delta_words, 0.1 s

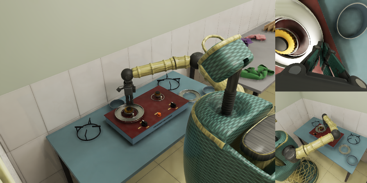R -111 975 1320, 0 100 0, 3 0 100, 5. Base. Camera 1080, -3 56 83, 100 6 0

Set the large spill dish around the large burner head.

R down 4 away 1 close 5 B500500500
